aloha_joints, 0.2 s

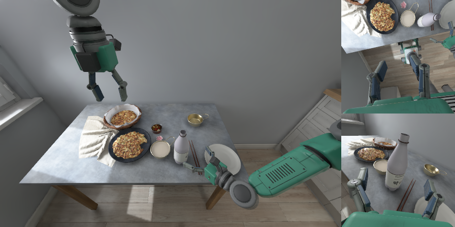R joints 80 37 42 127 -42 68 -59, 428 -114 174, 79 55 -26, 57 -82 0, 116. L joints 150 24 45 109 -40 -69 53, 427 168 489, 0 0 -100, 0 -100 0, 56. Torso joints 414. Base. Head 0 40. Camera 128 -1 677, 76 0 -65, 0 -100 0
[2.624, 0.411, 0.789, 1.895, -0.696, -1.209, 0.923, 0.49, 1.394, 0.648, 0.729, 2.210, -0.737, 1.188, -1.029, 1.00, 0.414, 0.000, 0.000, 0.000, 0.000, 0.699]

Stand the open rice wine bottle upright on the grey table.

[2.624, 0.411, 0.789, 1.894, -0.696, -1.209, 0.923, 0.49, 1.410, 0.662, 0.723, 2.240, -0.736, 1.196, -1.040, 1.00, 0.414, 0.000, 0.000, 0.000, 0.003, 0.699]
